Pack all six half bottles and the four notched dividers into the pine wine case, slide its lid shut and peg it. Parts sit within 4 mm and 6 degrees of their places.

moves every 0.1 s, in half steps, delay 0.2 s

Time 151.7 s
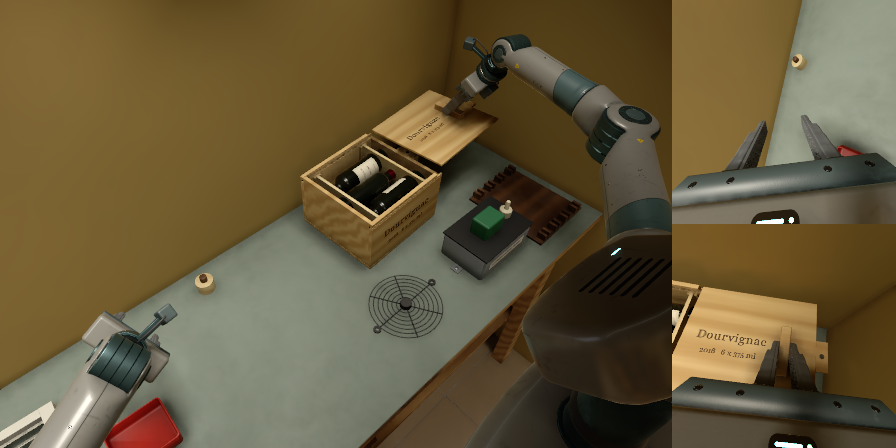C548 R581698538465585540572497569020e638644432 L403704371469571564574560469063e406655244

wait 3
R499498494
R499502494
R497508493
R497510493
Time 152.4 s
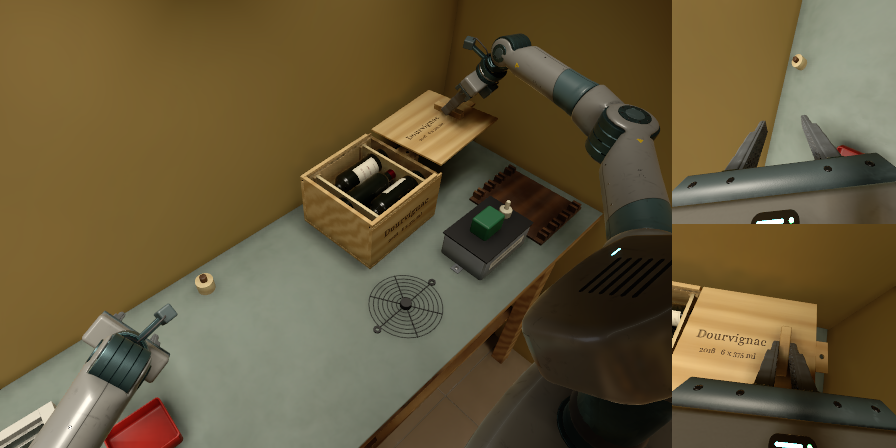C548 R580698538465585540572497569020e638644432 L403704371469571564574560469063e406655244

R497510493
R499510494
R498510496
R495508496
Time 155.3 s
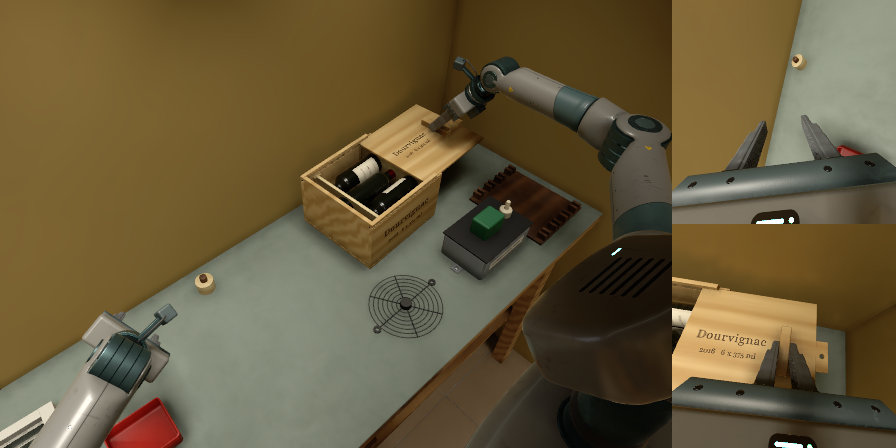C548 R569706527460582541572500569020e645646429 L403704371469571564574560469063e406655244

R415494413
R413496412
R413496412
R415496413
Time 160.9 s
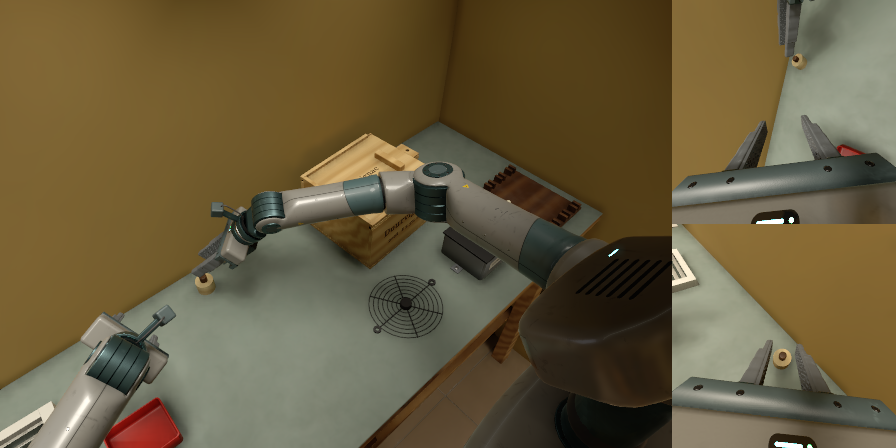C548 R420723425430571508511500599043e553666421 L403704370470571564574560470063e406655244

hold
R503498500
R503502500
R503508500
R500520500
R497532500
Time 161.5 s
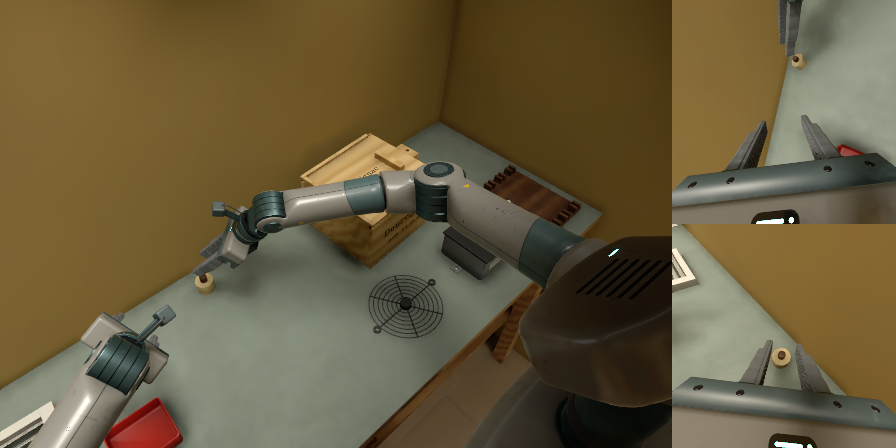C548 R420724425430571508511500599043e553667421 L403704370470571564574560469063e406655244

R494542501
R494548501
R493546500
R496538499
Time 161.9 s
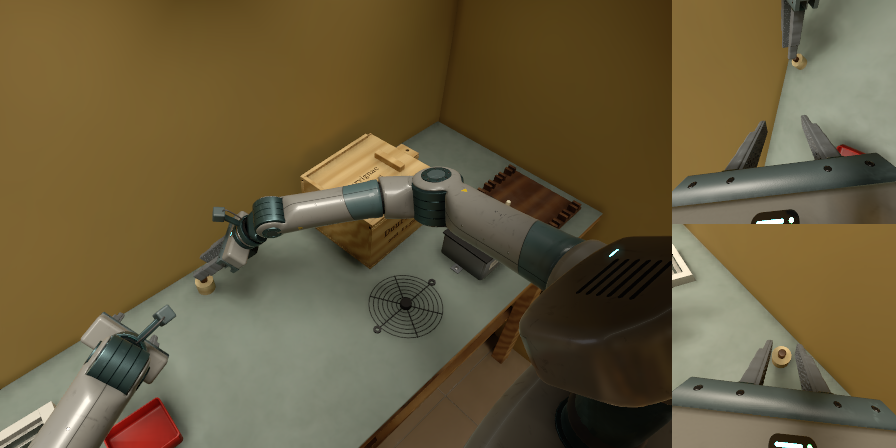C548 R419729425430571508511500599043e551670419 L403704370470571564574560469063e406655244

R497526500
R500516500
hold
hold
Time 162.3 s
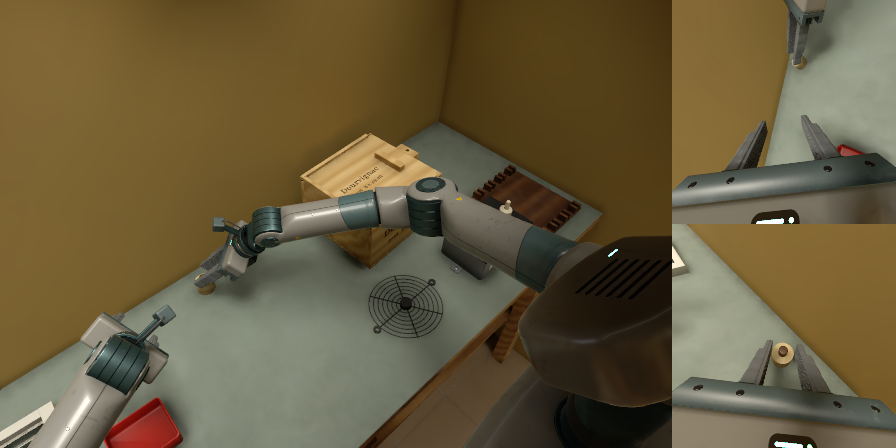C548 R418736425430571508511500599043e550674417 L403704370470571564574560470063e406655244

hold
R502496497500500500460
R502496497500500500460
R503496500500500500469
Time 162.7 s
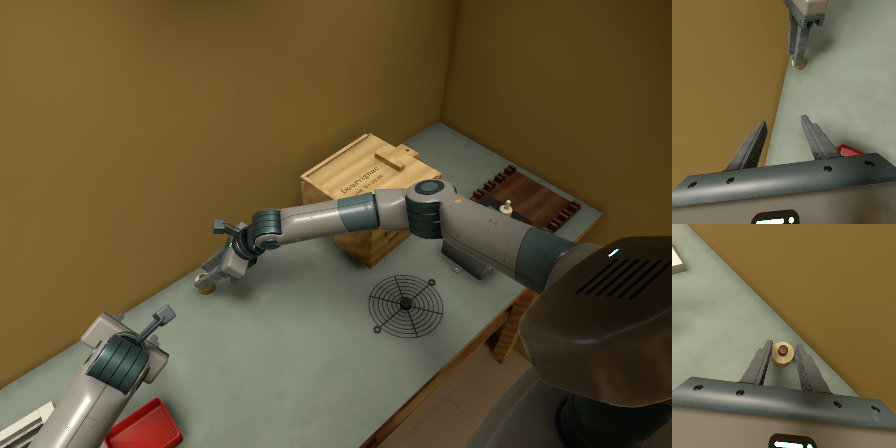C548 R418737425430571508511500599018e549674417 L403704370470571564574560469063e406655244

R503498500e492494497
hold
hold
hold
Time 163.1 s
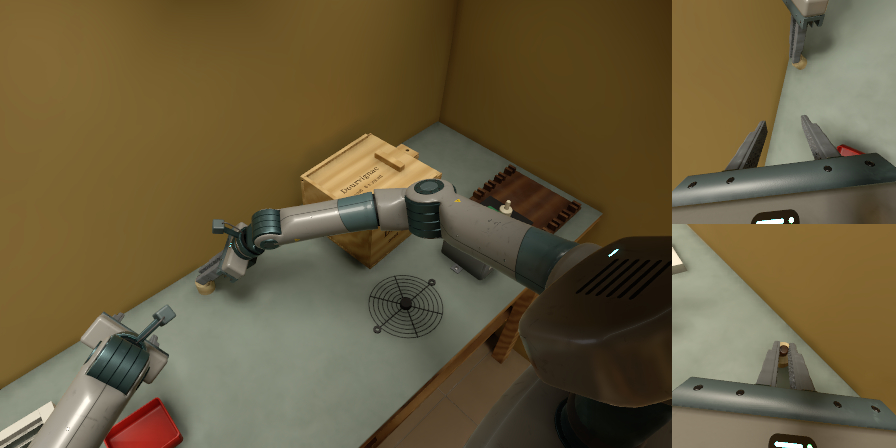C548 R418737425430571508511500599016e549673417 L403704370470571564574560469063e406655244

hold
R503490500
R503482500
R503466500
R507452500
R515438506
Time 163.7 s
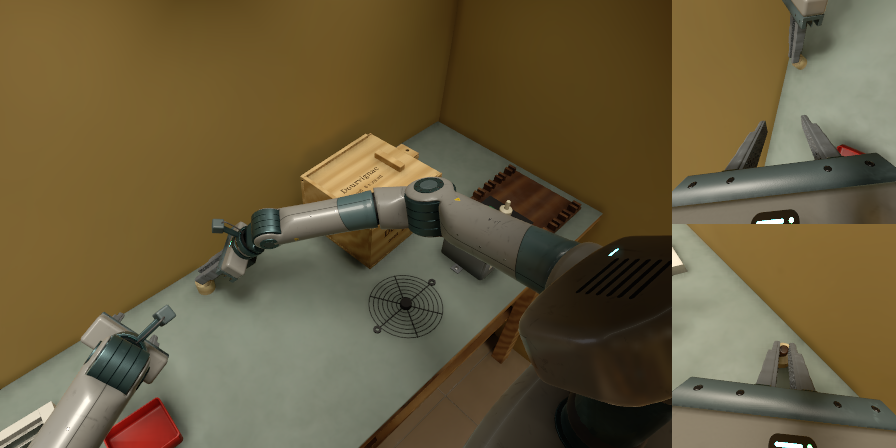C548 R417735426430571508511500599016e549672418 L403704370470571564574560469063e406655244

R527430517497500500500
R550430534494502501500
R568432546492502501500
R588436559492502501500
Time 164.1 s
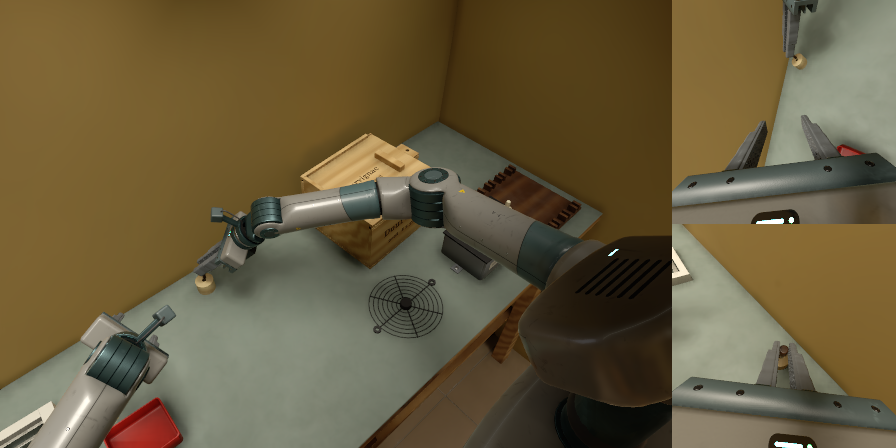C548 R420725427430571508512500599016e554666422 L403704370470571564574560470063e406655244

R596438565492502501500
R602438567492500501500
R604440568492500501500e592468537
R604440568492500501500
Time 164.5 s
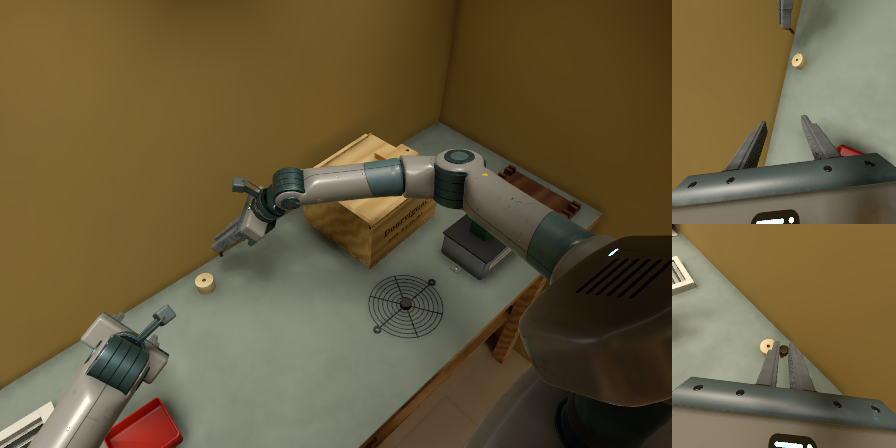C548 R434715437429570506513505599016e569661430 L403704370470571564574560469063e406655244

R605440566493500503500
R605440566495500504500
R606442565495500504500
R606444565
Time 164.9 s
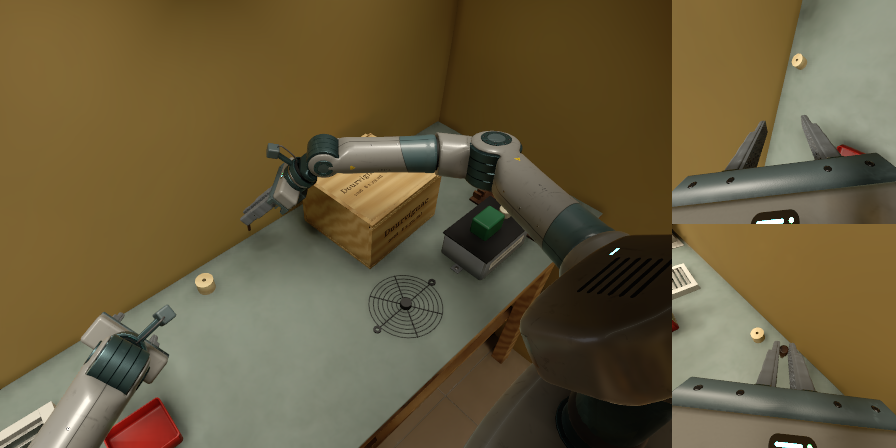C548 R451705449428570503513509599016e587656435 L403704370470571564574560469063e406655244

R606444565496500502500
R609446564
R611448565498502503500
R612452564500502503500
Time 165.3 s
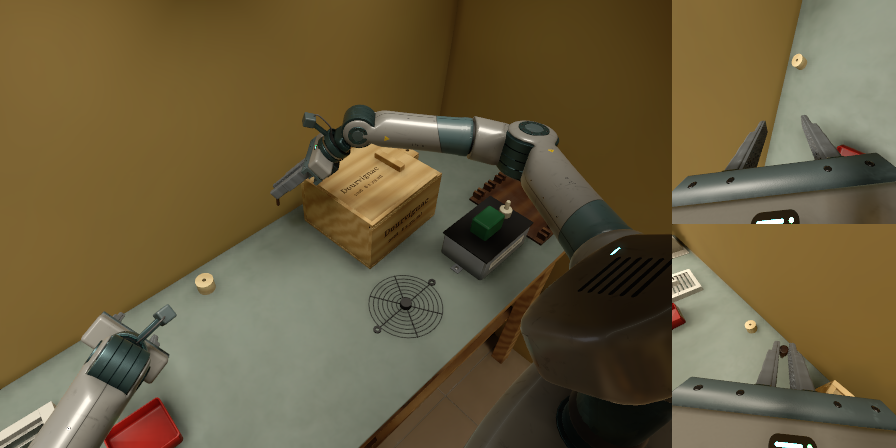C548 R472694462427569502513512598016e603653437 L403704370470571564574560469063e406655244

R614456565
R614460565503500502500e574484494
R615464566
R617470567503502502500
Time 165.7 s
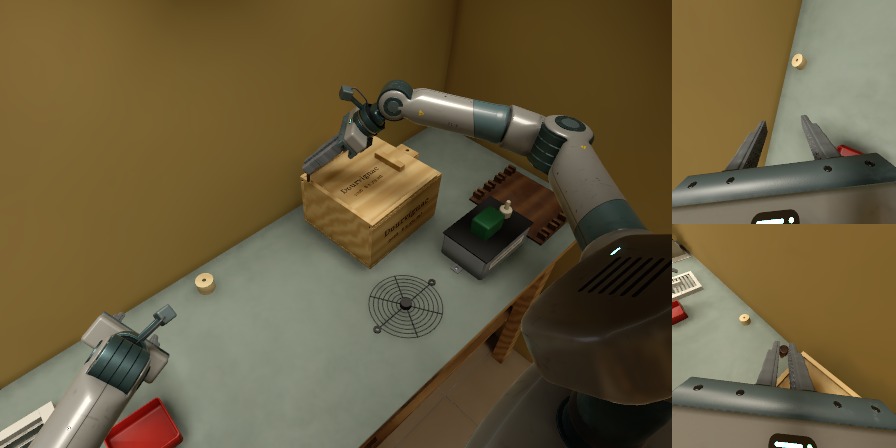C548 R488687472426568502514512598016e618651436 L403704370470571564574560469063e406655244

R617476567504504501500
R618488566506506499500
R620496567507506497500
R618506566505506496500
